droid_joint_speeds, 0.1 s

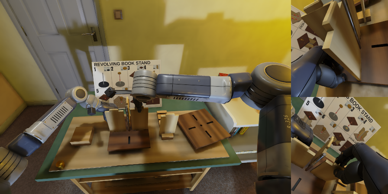R joints 18 103 -91 95 65 -79 79, 524 -6 200, 3 -1 -100, 100 3 3, 2, tips 15 38 124, 24 55 125, 6 55 125, -10 43 56, -22 42 51. L joints 36 66 -71 65 90 -72 -38, 568 130 61, -15 -8 -99, -48 87 0, 2, tips 15 -34 124, 16 -59 125, 6 -44 74, -10 -40 66, -21 -39 60. Torso joints 535. Base. Camera 119 -5 606, 76 -5 -64, -7 -100 0

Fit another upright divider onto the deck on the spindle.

[0.00, -0.03, -0.02, 0.02, -0.03, 0.01, 0.02, 1.00, 0.004, 0.031, -0.023, -0.004, -0.022, -0.010, 0.000, -0.022, -0.018, 0.000, 0.000, 0.000, 0.000, 0.000, 0.000, -0.01, -0.03, -0.01, -0.02, -0.01, 0.02, -0.02, 0.97, 0.000, 0.000, 0.000, 0.000, 0.000, 0.000, 0.000, 0.000, 0.000, 0.000, 0.000, 0.000, 0.000, 0.000, 0.000, 0.000, 0.000, 0.000, 0.00]
